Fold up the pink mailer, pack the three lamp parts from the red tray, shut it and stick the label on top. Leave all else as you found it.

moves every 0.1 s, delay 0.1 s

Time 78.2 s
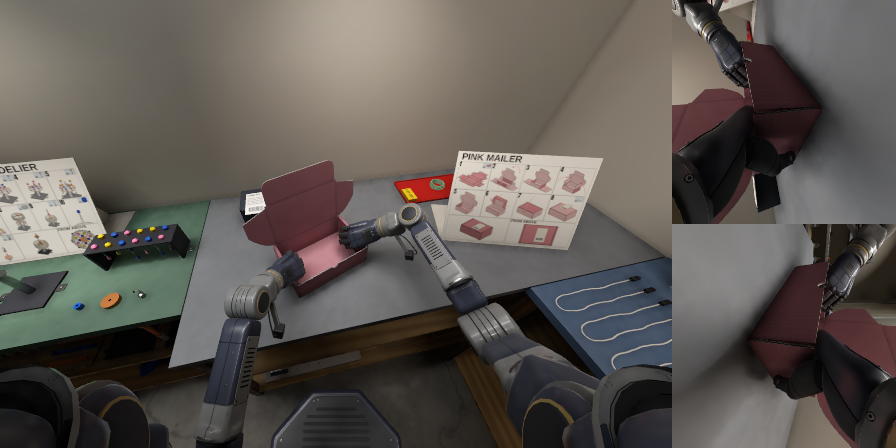C547 R515647369466573559414502449012t514533624i521559625m504560624r487560621l473562609e579615284 L466647339463573558415499447013t516468624i521441625m504439624r487441622l472440609e455632225 E500547

Rt501494500i500507500r500507500l500506500 Lr500492500l500491500
R502501500500499502500m500504501 Li500496500m500497501
Rl499502500 Li500498500
hold
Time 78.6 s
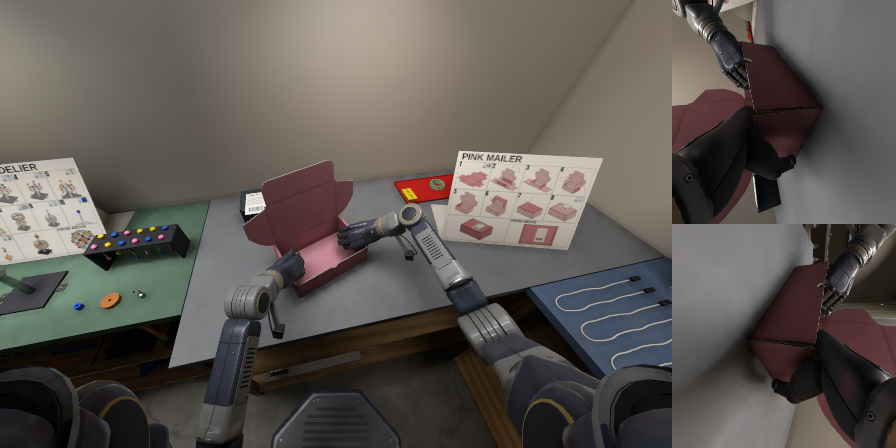C547 R515647369465573559414501449024t515527624i521566625m504567625r487567621l472569609e579615284 L466647339463572558415499447024t515473624i521434625m504434625r487433622l472431609e455632225 E500547

Lm500499500
L500502499501501500500
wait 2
R502479501t500498500i500503500m500502500r500502500l500502500 L499492498t500501500i500498500m500499500r500499500l500499500
R503457501t500496500i500504500m500504500r500504500l500504500e510487510 L499481498t500502500i500497500m500498500r500498500l500497500
R504449499i500504500m500504500r500504500 L499475498
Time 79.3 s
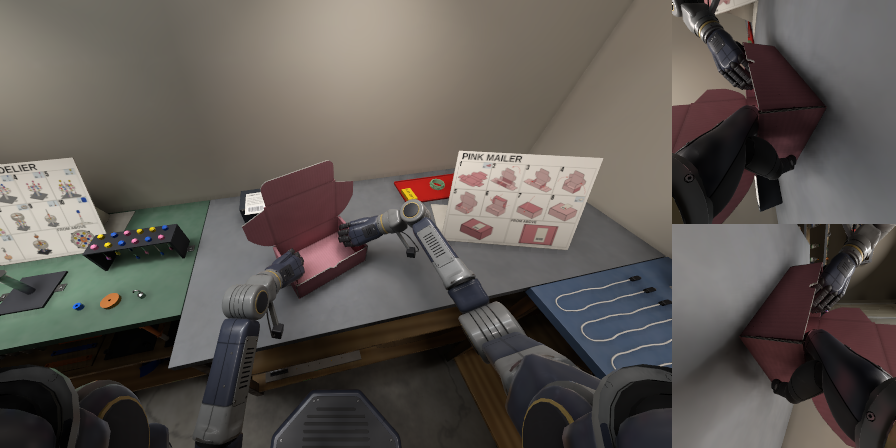C547 R516638369465572559414501449028t515525624i521569625m504568625r487569621l472571609e581613285 L465643339463572559415499448026t515474624i521432625m504432625r487432622l472430609e454632226 E500547

R505453496500500502500t500496500i500503500m500504500r500504500l500503500 L498474497t500503500i500498500m500498500r500498500
R513461491498509505500i500502500 L498474498
R522471484496518509500t500497500i500503500m500502500r500502500l500502500 L498474498t500502500i500498500m500498500r500498500l500498500
R529479479495524511500i500502500 L496476497
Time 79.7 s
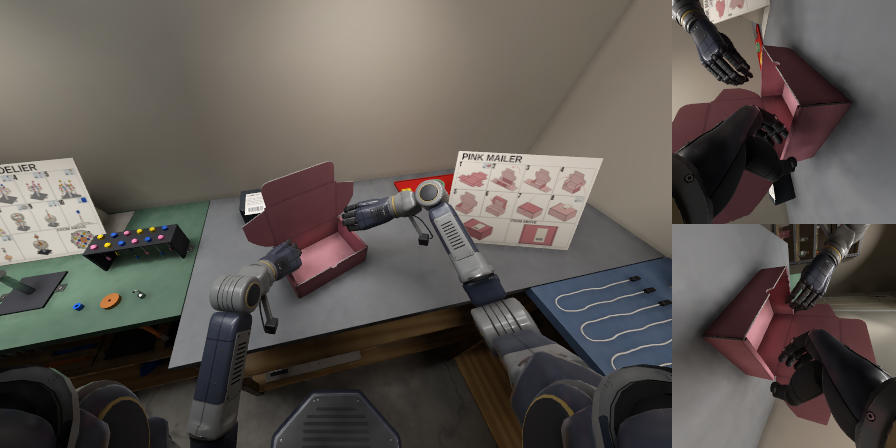C547 R522621365468572562408493461035t515522624i521572625m504572625r487573621l472574609e585614281 L464631338464572559415500448031t515476624i521430625m504430625r487430622l472428609e451633232 E500547

R533483476494526512500t500498500i500502500m500502500r500502500l500502500 L494478497t500501500m500498500
R534486475494526513500 L490482496498498497500
R533486476495526513500t500498500i500502500m500502500r500502500l500502500 L485486495496497493500
R533486476495527512500e485519461 L481490495495496490500
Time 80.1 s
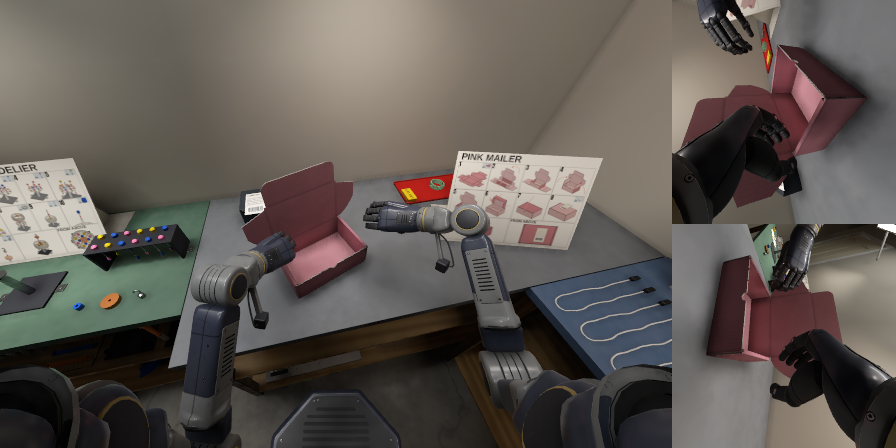C547 R535615357479572566403475496039t515520624i521574625m504574625r487575621l472576609e584623266 L461624337465574557415502447033t515477624i521429625m504429625r487429622l472427609e449633237 E500547

R533486476494527512500t500498500i500502500m500502500r500502500l500502500 L478493494494495489500
R533485476494526512500 L476495492494495488500
R534485476494526512500t500498500i500502500m500502500r500502500l500503500 L475496492493495488500
R534486477494527512500 L475496492493495488500e488498510
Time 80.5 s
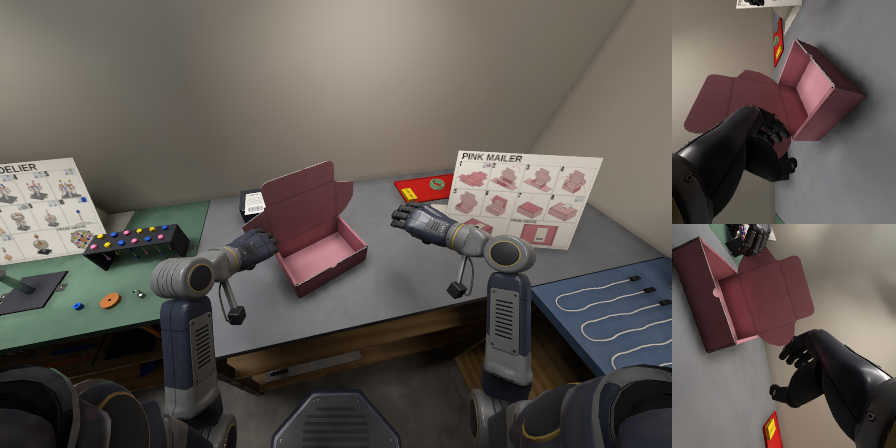C547 R551609346492575566417459537043t515518624i521576625m504576626r487577621l473578609e575630250 L452621334476584548421511440033t515477624i521429625m504428625r487429622l472427609e446633242 E500547

R534486477494527512500t500497500i500502500m500502500r500502500l500502500 L475496492494495488500
R534485477494526512500 L475497492494495488500
R534485477494526513500i500502500m500502500r500502500l500502500 L475497492493495488500
R534486477494526513500 L475497492493495489500
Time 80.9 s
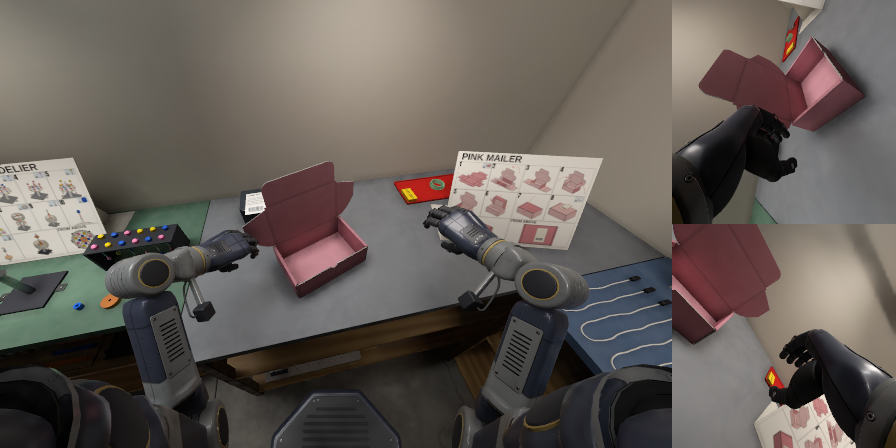C547 R567602336504580560449450570048t515515624i521578625m504578626r487578621l473580609e566633243 L441620330489592538428519433033t515477624i521429625m504428625r487429622l472427609e442633246 E500547

R534486477494527512500t500498500i500502500m500502500r500502500l500502500 L475497493493495489500
R535485477494527512500 L475496492493495488500
R535485477494526512500t501498500i500502500m500502500r500502500l500502500 L475496492494495488500
R535485477494526512500 L475497492494495489500
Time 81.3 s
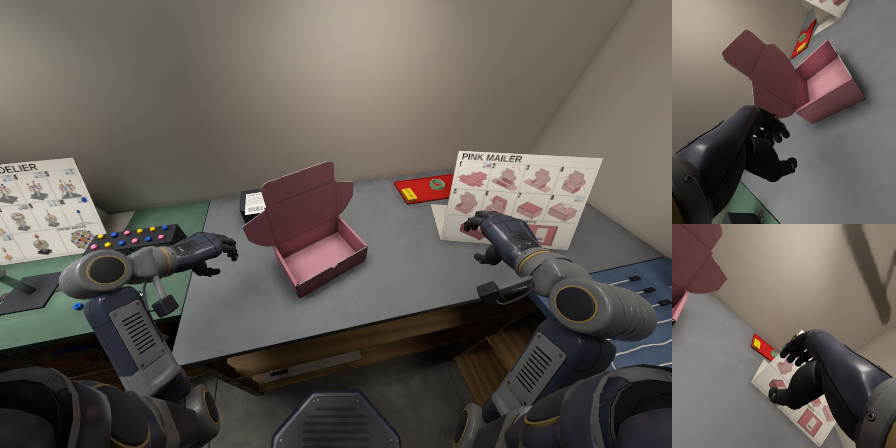C547 R585596324511587548497452588052t515514624i521580625m504580626r487581621l473583609e570632245 L429619326506596526439524425033t515477624i521429625m504428625r487429622l472427609e435631251 E500547

R532486479495525512500 L477498492494496490500
R520491487497516507500t500499500 L486498495496498493500
R506497495498505502500
R500499499
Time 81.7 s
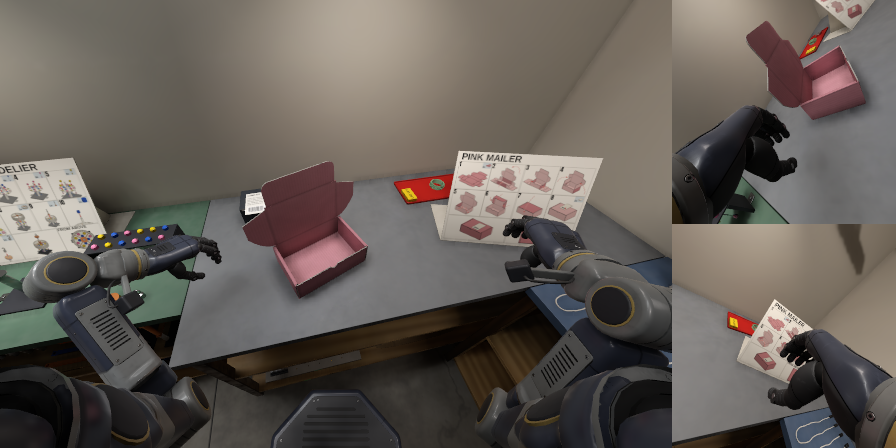C547 R594592318512590541524457587053t515513624i521581625m504581626r487581621l473584609e579629249 L423618324515597521444526421033t515477624i521429625m504428625r487429622l472427609e431630253 E500547

hold
hold
hold
B499498504
B498494512
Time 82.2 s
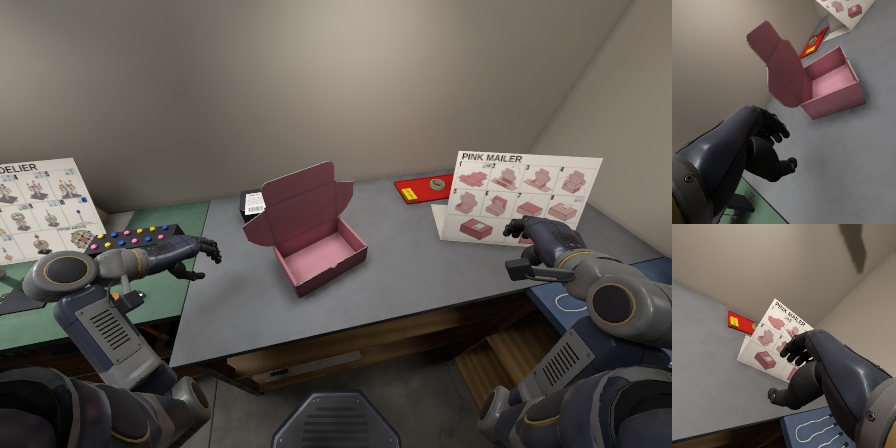C547 R594592318511591540524458588054t515512624i521581625m504581626r487581621l473584609e580629249 L423618324515597521444526421033t515477624i521429625m504428625r487429622l472427609e431630254 E500547

B497490521
B496487528
B495483535
B494479543
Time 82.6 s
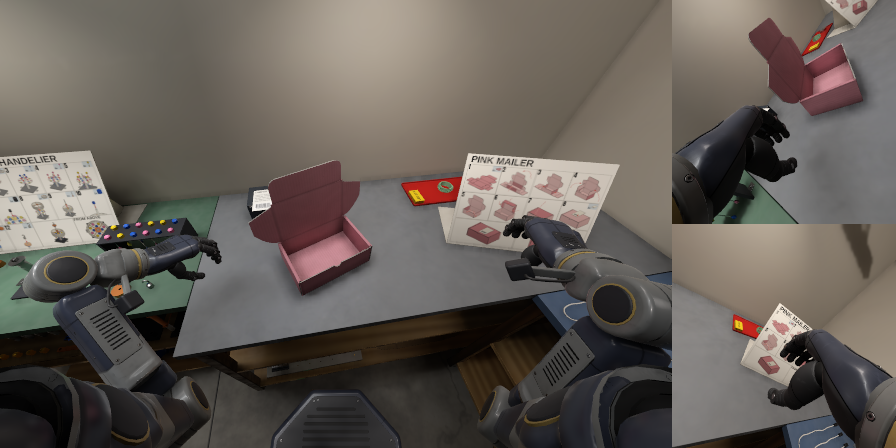C547 R594592318512591540523458588054t515512624i521581625m504581626r487581621l473584609e581629250 L423618324515597521444526421033t515477624i521429625m504428625r487429622l472427609e432630252 E500547

B493476551
B492473557
B491471562
B491468566
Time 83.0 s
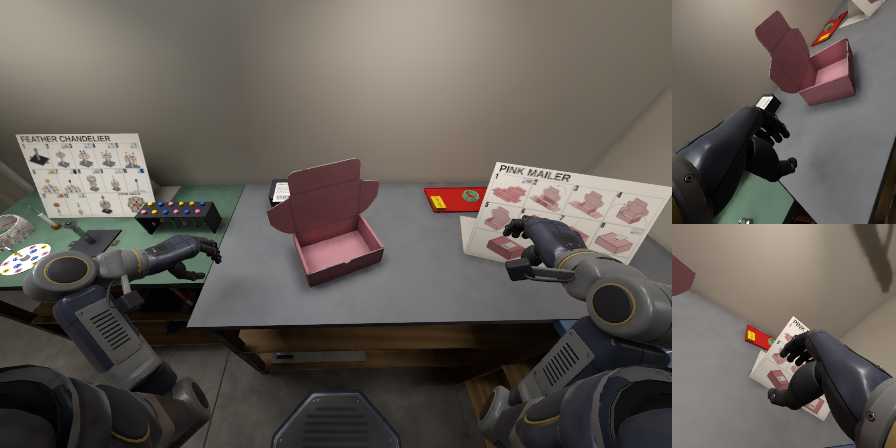C547 R594592318512591540523458588054t515512624i521581625m504581626r487581621l473584609e581629251 L423618324515597521444526421033t515477624i521429625m504428625r487429622l472427609e432630251 E500547

B491466571
B490464575
B490463577
B490462579
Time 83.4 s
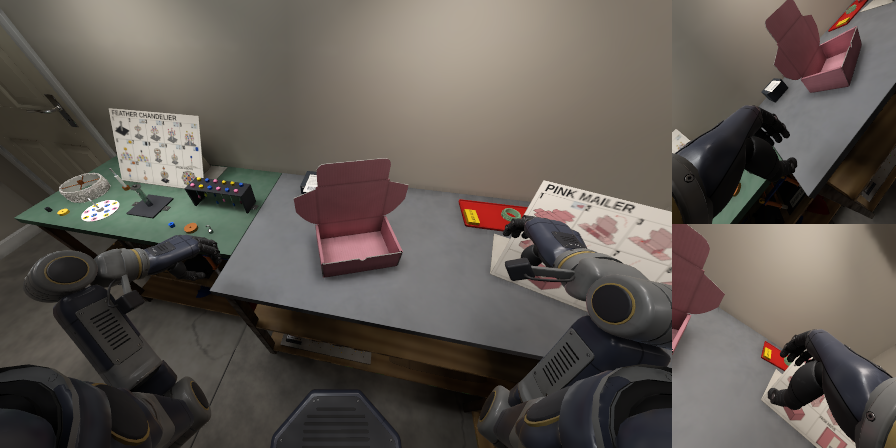C547 R594592318512591540523458588054t515512624i521581625m504581626r487581621l473584609e581629251 L423618324515597521444526421033t515477624i521429625m504428625r487429622l472427609e432630251 E500547

B490462580
B489462580
B489462579
B490463578
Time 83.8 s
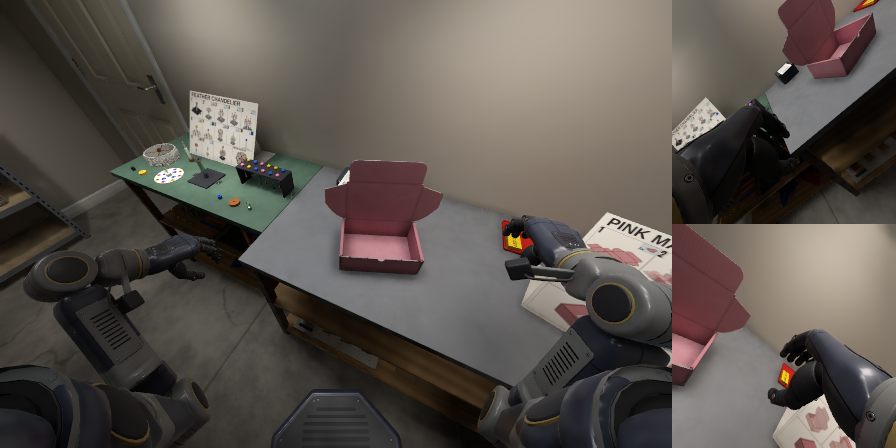C547 R594592318512591540523458588054t515512624i521581625m504581626r487581621l473584609e581629251 L423618324515597521444526421033t515477624i521429625m504428625r487429622l472427609e432630251 E500547

B491464576
B491465572
B491467568
R500500499 B491470563
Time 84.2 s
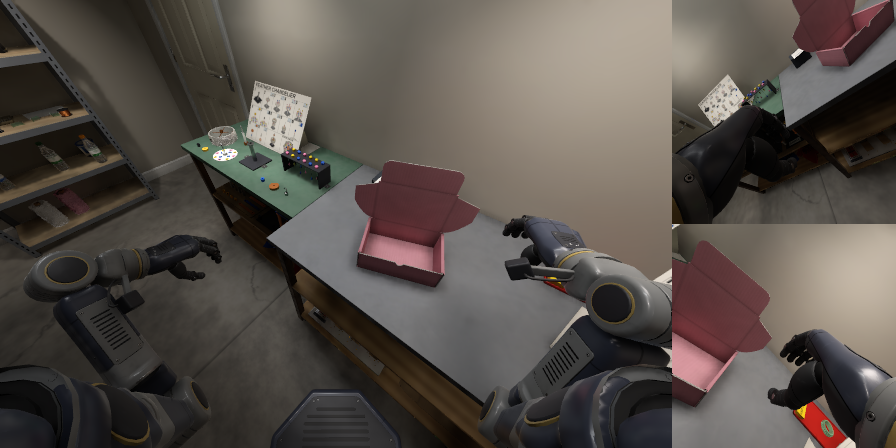C547 R594592318512591540523458588054t515512624i521581625m504581626r487581621l473584609e581629251 L423618324515597521444526421033t515477624i521429625m504428625r487429622l472427609e432630251 E500547

B492473558
B493476551
B494479545
B494482538
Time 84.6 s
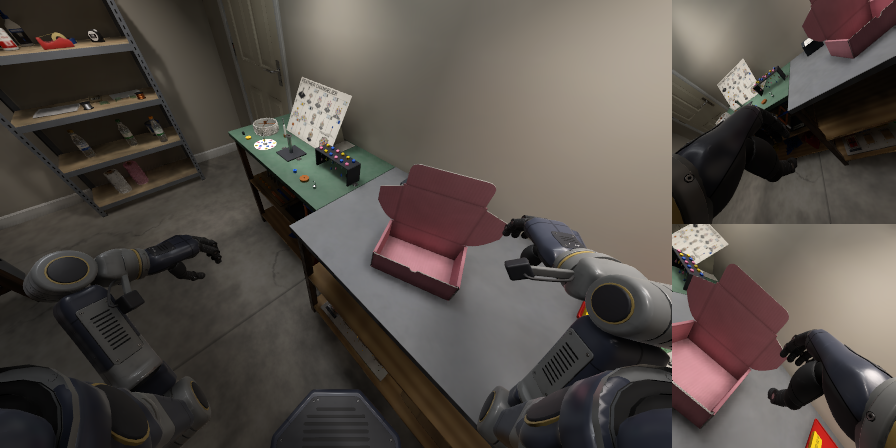C547 R594592319511591540523458588054t515512624i521581625m504581626r487581621l473584609e580629251 L423618324515597521444526421033t515477624i521429625m504428625r487429622l472427609e431630252 E500547

B495486530
B497490522
B498494514
hold
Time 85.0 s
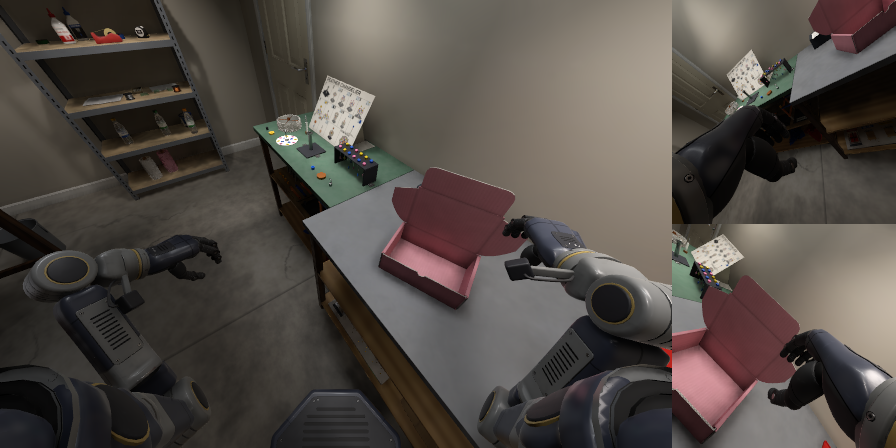C547 R594592318511591540523458588054t515512624i521581625m504581626r487581621l473584609e579629250 L423618324515597521444526421033t515477624i521429625m504428625r487429622l472427609e430630254 E500547

hold
hold
hold
hold
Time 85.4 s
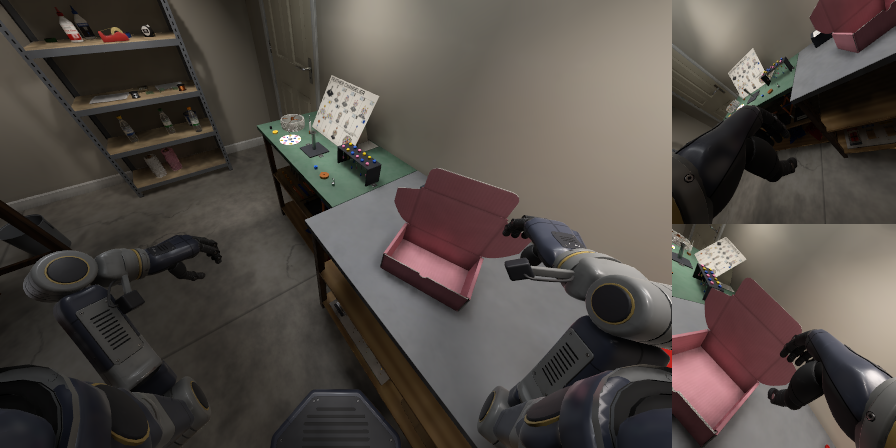C547 R594592318512591540523458588054t515512624i521581625m504581626r487581621l473584609e580629249 L423618324515597521444526421033t515477624i521429625m504428625r487429622l472427609e431630253 E500547

E499500
E485498
E457494
E423489
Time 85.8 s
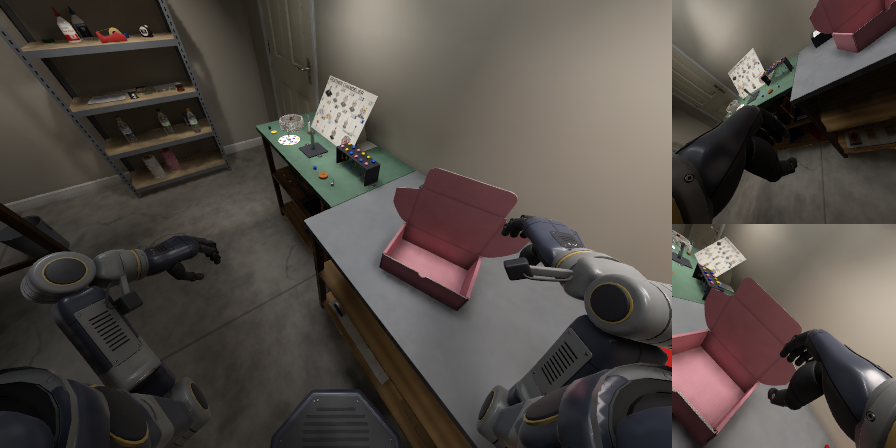C547 R591592321510591541520458588054t515512624i521581625m504581626r487581621l473584609e579629252 L420618321514597522447526419033t515477624i521429625m504428625r487429622l472427609e430630251 E498547

E393485
E376483
E373482
E386484
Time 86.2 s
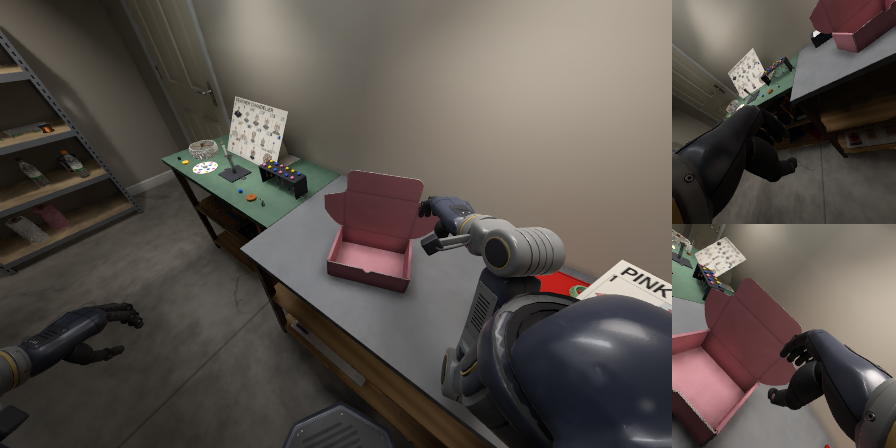C543 R540593350491591541479458588054t515512624i521581625m504581626r487581621l473584609e561630282 L387619274503597526488526404033t515477624i521429625m504428625r487429622l472427609e427631216 E472543

E413488
E449493
hold
hold
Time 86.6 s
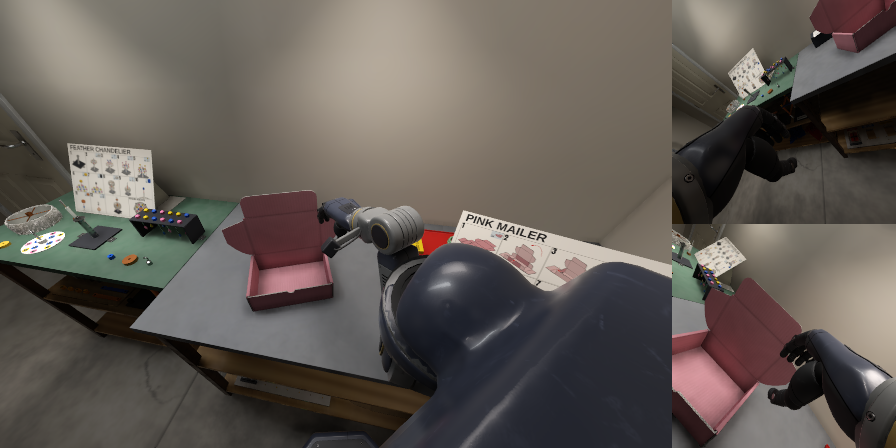C541 R496595355477591535450458576054t515512624i521581625m504581626r487581621l473584609e538631298 L378621231494597525522526406033t515477624i521429625m504428625r487429622l472427609e436632190 E452540

hold
hold
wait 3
R503499502500501500500
R507498508500504500500
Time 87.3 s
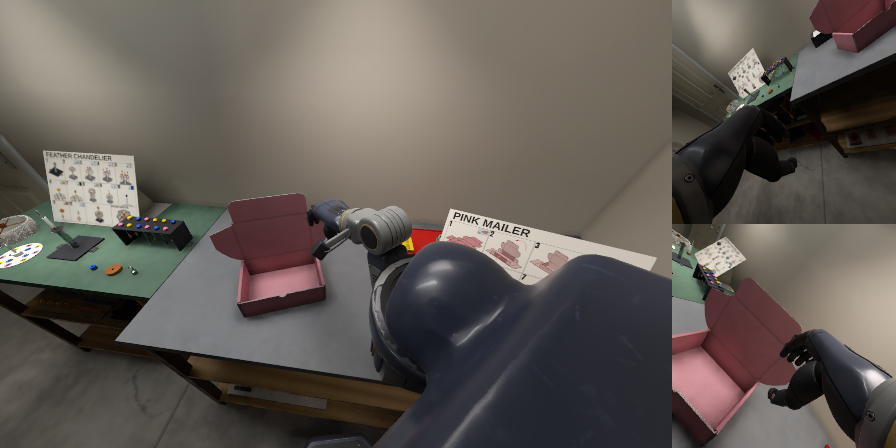C540 R493595355477591535448458574054t515512624i521581625m504581626r487581621l473584609e537631300 L378621228494597525524526406033t515477624i521429625m504428625r487429622l472427609e437632188 E450540

R513497515500508501500
R520495522500512501500
R527493528500517501500e498495513
R534490533501520502500e496494516
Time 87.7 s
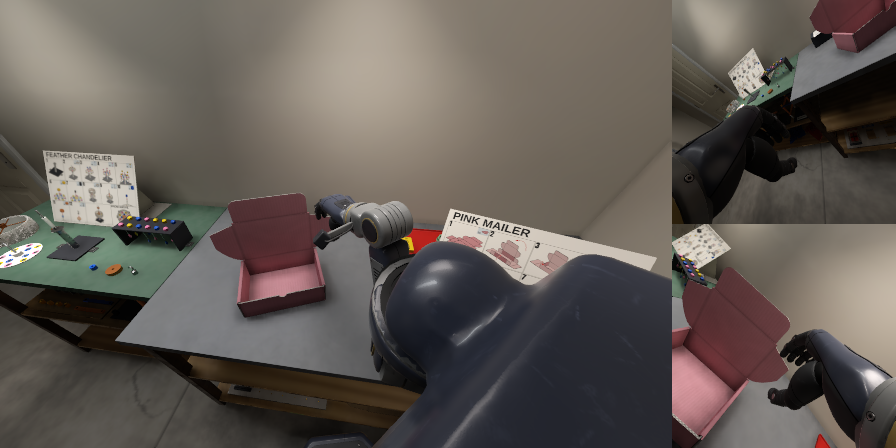C540 R498593361480591537457458580054t515512624i521581625m504581626r487581621l473584609e537630302 L378621228494597525524526406033t515477624i521429625m504428625r487429622l472427609e437632188 E450540

R541488537501523503500e497492519
R549485538501527504500e497489522
R556482537501530506500e496487523
R562480535501532507500e495485525
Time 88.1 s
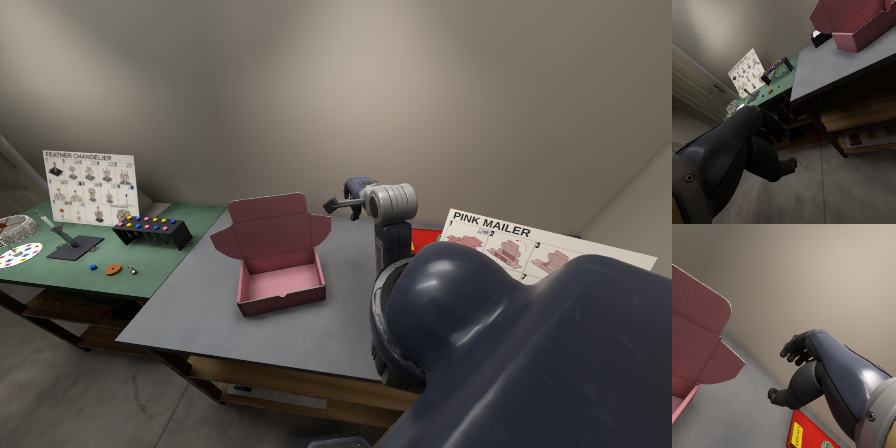C540 R516588378490590543490456589054t515512624i521581625m504581626r487581621l473584609e536626311 L378621228494597525524526406033t515477624i521429625m504428625r487429622l472427609e437632188 E450540

R566479531502534508500e493482527
R569479525502535510500e491480527
R570481518502536512500e490477528
R568484511501536513500e488475528
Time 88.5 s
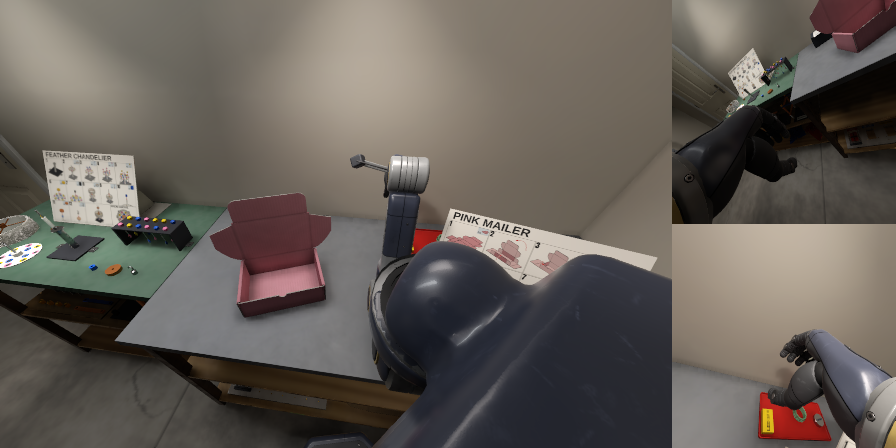C540 R549578393502588547547458578054t515512624i521581625m504581626r487581621l473584609e532616326 L378621228494597525524526406033t515477624i521429625m504428625r487429622l472427609e437632188 E450540

R564489505500536514500e485472527
R558494499498535514500e483469525
R550499495497533515500e482467524
R541504493495531515500e480465522
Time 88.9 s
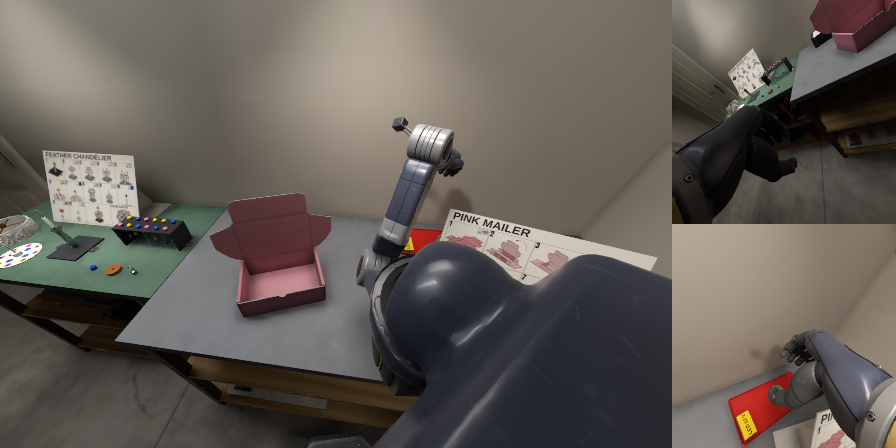C540 R574574395506590543584472547054t515512624i521581625m504581626r487581621l473584609e527606335 L378621228494597525524526406033t515477624i521429625m504428625r487429622l472427609e437632188 E450540

R530507493493528514500e479464519
R519509493492524512500e478463515
R510510495491521511500e478463512
R501509497490518509500e479461510
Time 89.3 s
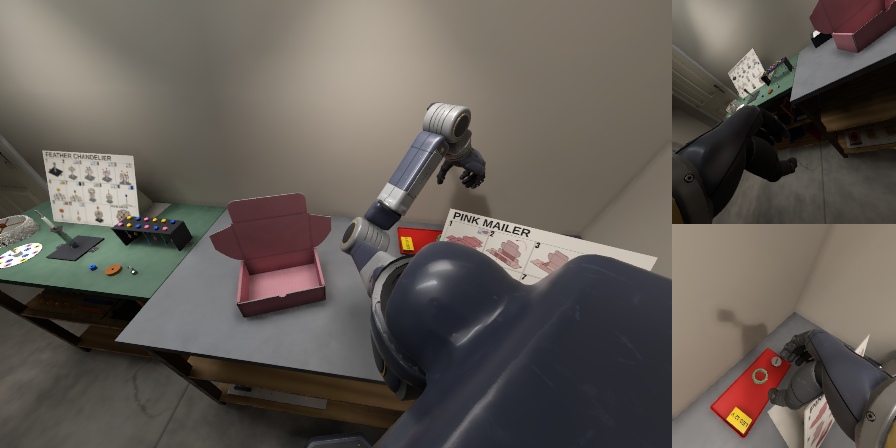C540 R588578392501595531600498505054t515512624i521581625m504581626r487581621l473584609e516585345 L378621228494597525524526406033t515477624i521429625m504428625r487429622l472427609e437632188 E450540

R494506499489514507500e480462507
R488503502489510505500e481463504
R484500504490507504500e483463502
R482496506491504502500e483465499
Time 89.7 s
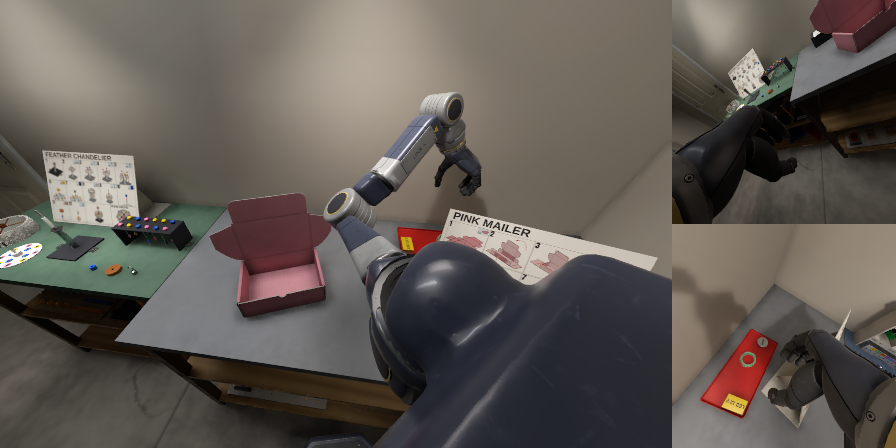C540 R585581392496598518599507486054t515512624i521581625m504581626r487581621l473584609e510573347 L378621228494597525524526406033t515477624i521429625m504428625r487429622l472427609e437632188 E450540

R481493507492501500500e484468498
R481490508493500499500e488471496
R481488509495499498500e490473496
R482488509496498498500e490476494
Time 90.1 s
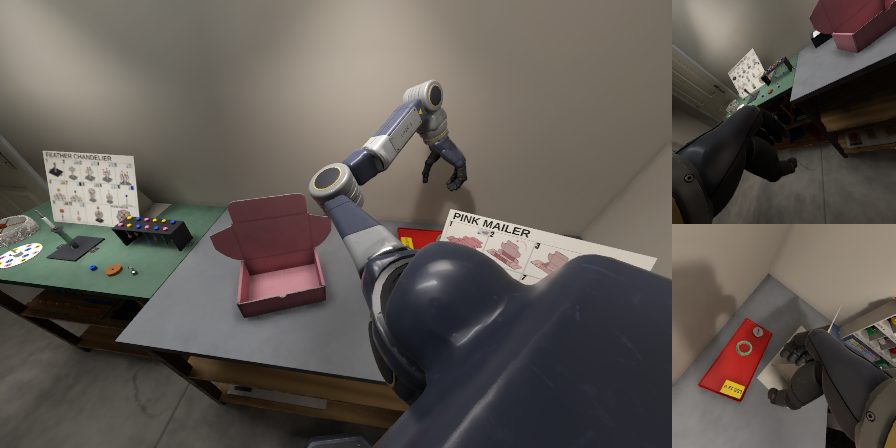C540 R576578395495600504598506481054t515512624i521581625m504581626r487581621l473584609e502555345 L378621228494597525524526406033t515477624i521429625m504428625r487429622l472427609e437632188 E450540

R484487508497498497500e491480494
R487488506498498497500e493485495
R489491505499498498500e496489497
R493493503e497491496
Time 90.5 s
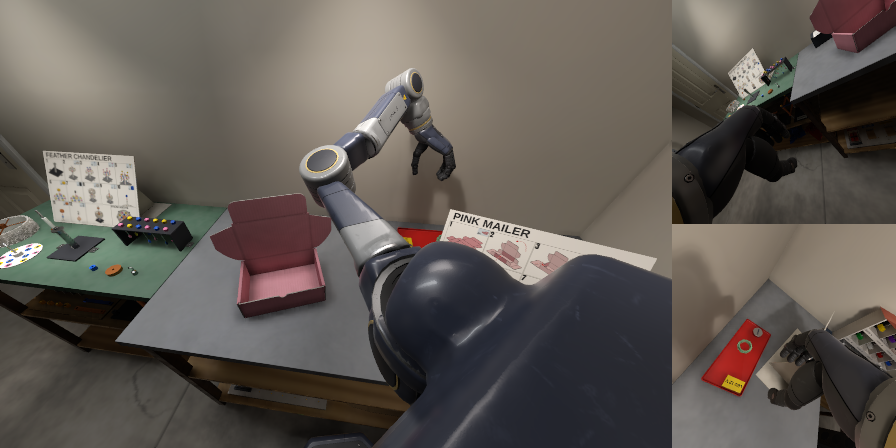C540 R570574399499600500599501484054t515512624i521581625m504581626r487581621l473584609e500549343 L379621228494597525524526406033t515477624i521429625m504428625r487429622l472427609e438632188 E450540

R496495501500499500500
R499497500500499500500
R500499499
hold
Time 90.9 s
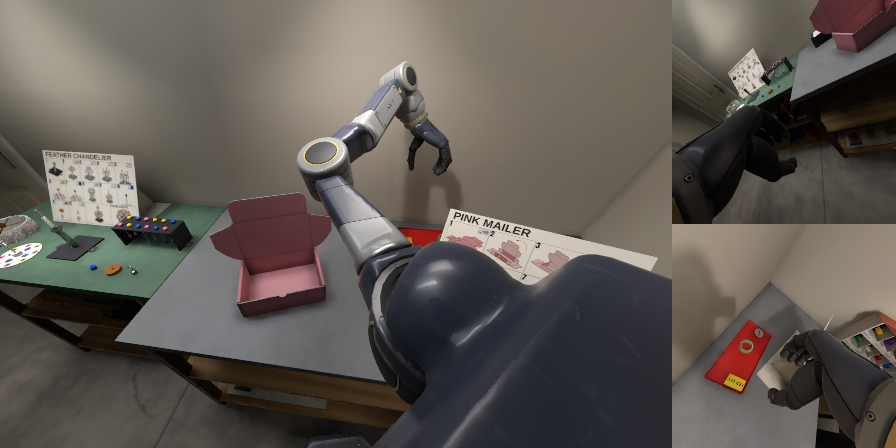C540 R567571400500600500599500486054t515512624i521581625m504581626r487581621l473584609e499546343 L378620228494597525524526406033t515477624i521429625m504428625r487429622l472427609e437632188 E450540

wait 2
R501502498 L500502499
R501507498e500508500 L500507499e500507500
R500512499e500514500 L501513499e499514500
R500516499e500518500 L501517499e499519500
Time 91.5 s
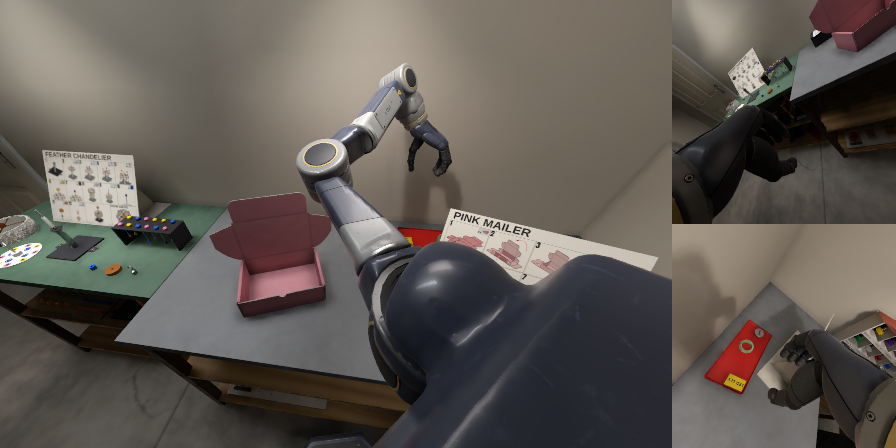C540 R567572400500600500599500486054t515512624i521581625m504581626r487581621l473584609e499548343 L378621228494597525524526406033t515477624i521429625m504428625r487429622l472427609e437633188 E450540

R501520499e500521500 L500521499e500520500
R501525499e499524500 L500525499e503522501
R500524498e498524500 L500524499e503521501
R500520498e499521500 L500521499e501520500
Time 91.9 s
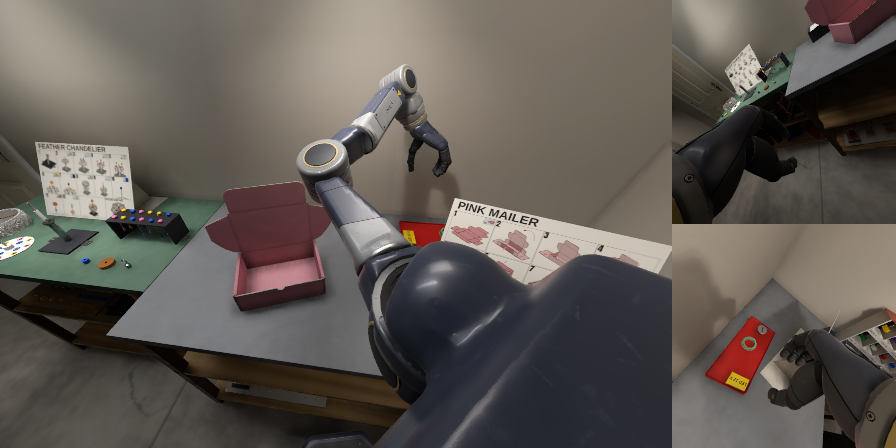C540 R568573400500600500599500486054t515512624i521581625m504581626r487581621l473584609e499547343 L379622228494597525524526406033t515477624i521429625m504428625r487429622l472427609e438633188 E450540

R500519499e500520500 L500519499e500520500
R501519499e500520500 L501519499e500520500
R501518499e500519500 L501518499e499519500
R501517498e500519500 L500518499e498519500
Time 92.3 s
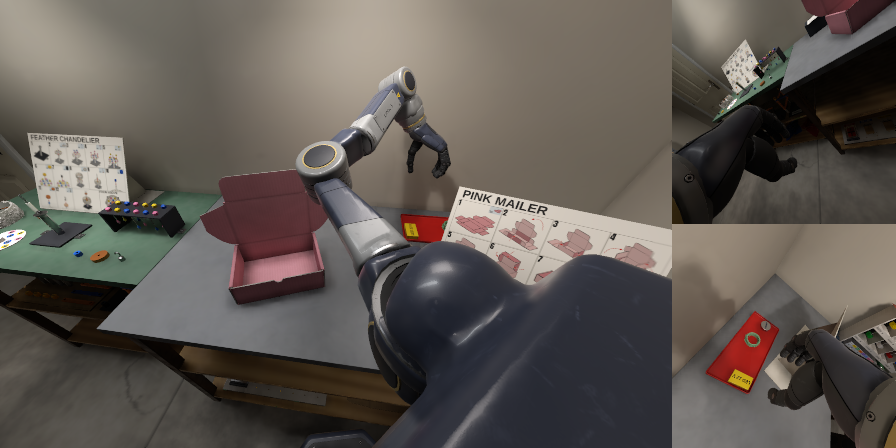C540 R568573400500600500599500486054t515512624i521581625m504581626r487581621l473584609e498549343 L379623228494597525524526406033t515477624i521429625m504428625r487429622l472427609e439634188 E450540

R500518498e500520500 L500519499e499520500
R500519499e500521500 L500520499e500520500
R500518499e500519500 L500519499e499519500
R500518499e500519500 L501518499e499519500
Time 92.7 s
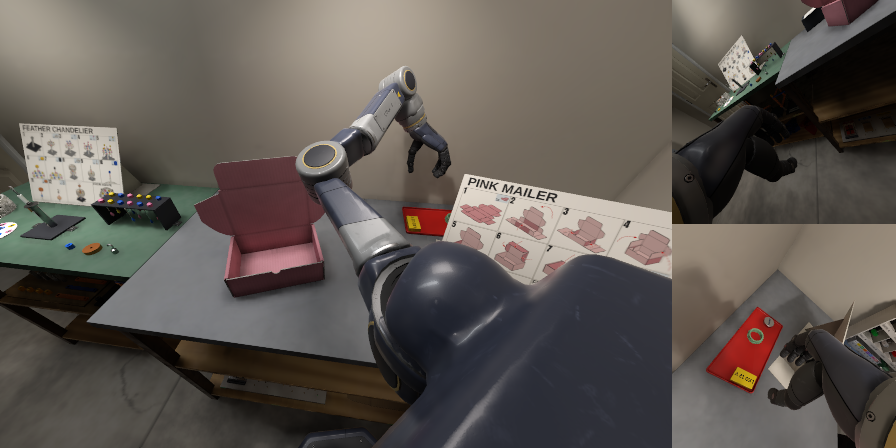C540 R567573400500600500599500486054t515512624i521581625m504581626r487581621l473584609e498548343 L378622228494597525524526406033t515477624i521429625m504428625r487429622l472427609e439634188 E450540

R500519499e500520500 L501518499e499520500
R501520499e500521500 L500520499e500520500
R501519499e500520500 L500520499e500520500
R500518498e500519500 L500519499e499520500
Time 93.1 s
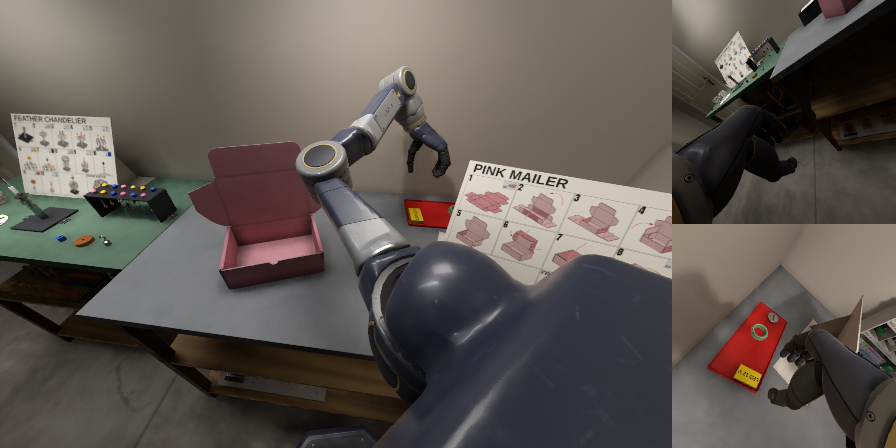C540 R567573400500600500599500486054t515512624i521581625m504581626r487581621l473584609e498549343 L378622228494597525524526406033t515477624i521429625m504428625r487429622l472427609e439634188 E450540

R500518498e500520500 L501519499e499520500
R500518499e500520500 L501519499e499520500
R501516499e501518500 L500516499e496519499
R501511499e501513500 L500510499e495515499
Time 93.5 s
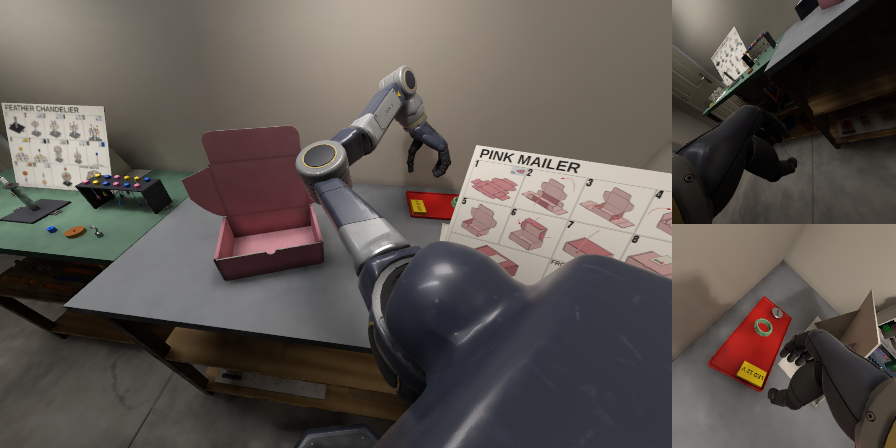C540 R567573400500600500599500486054t515512624i521581625m504581626r487581621l473584609e499548343 L379622228494597525524526406033t515477624i521429625m504428625r487429622l472427609e438634188 E450540

Re501507500 L500505499e497507499
R500500499
hold
hold
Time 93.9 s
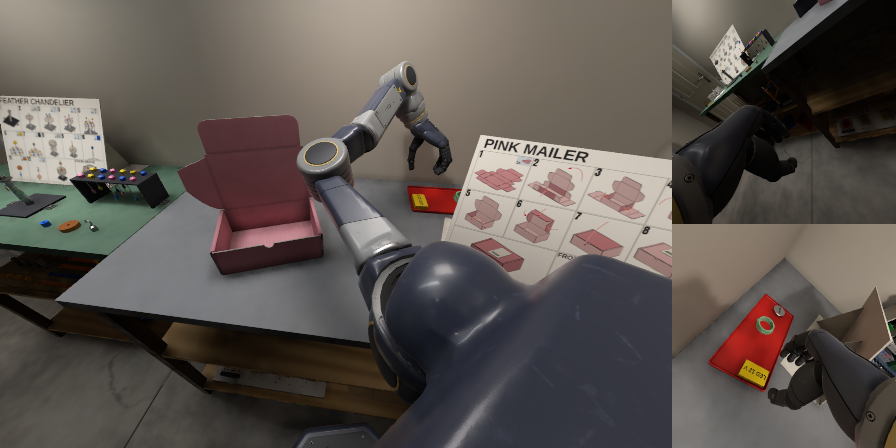C540 R567571400500600500599500486054t515512624i521581625m504581626r487581621l473584609e499546343 L378620228493597525524526406033t515477624i521429625m504428625r487429622l472427609e437632188 E450540

hold
R501503499
R505515500
R508528501500499500500
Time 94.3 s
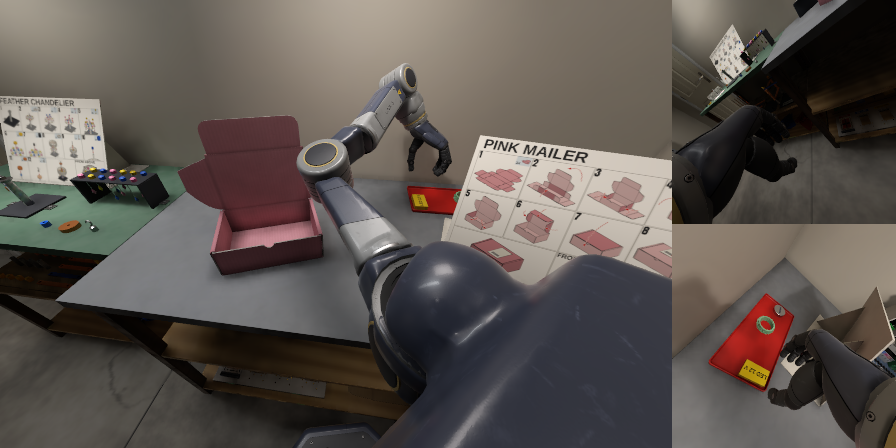C540 R568574400500600500599500486054t515512624i521581625m504581626r487581621l473584609e499548343 L378621228494597525524526406033t515477624i521429625m504428625r487429622l472427609e437632188 E450540

R509534502500498500500e497517501
R509534502e497516500
R509532501501498500500e499517501
R508529501e500517501
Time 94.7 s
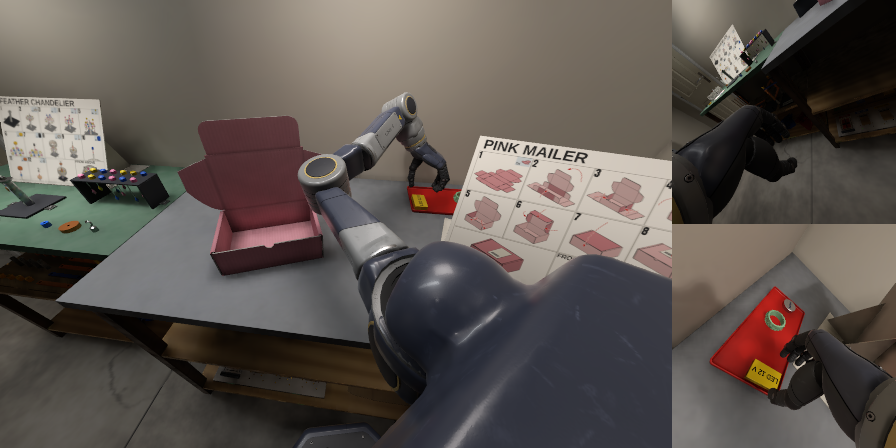C540 R572589402500600500599500489054t515512624i521581625m504581626r487581621l473584609e498555344 L378620228494597525524526406033t515477624i521429625m504428625r487429622l472427609e437632188 E450540

R504523501e499512500
R502516500
R500515499
R500512498
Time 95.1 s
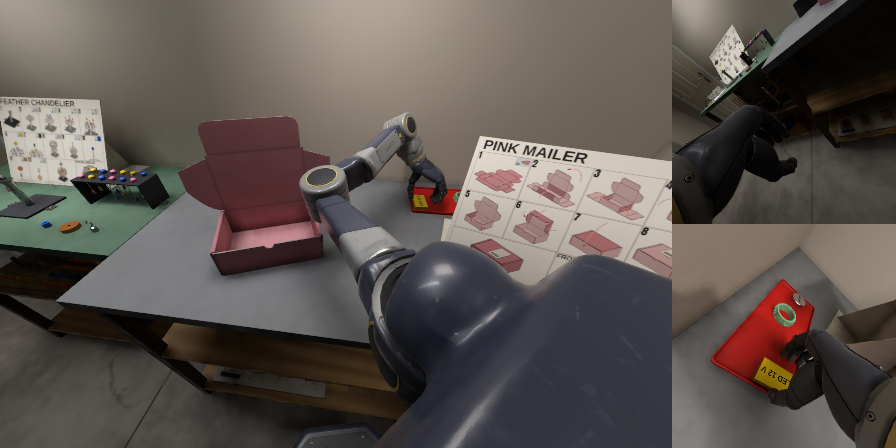C540 R573598402500600500599500489054t515512624i521581625m504581626r487581621l473584609e498559344 L378621228494597525524526406033t515477624i521429625m504428625r487429622l472427609e437632188 E450540

R503506498
R507501498
R509500498
R508501499t500504500i500497500m500497500r500497500l500497500
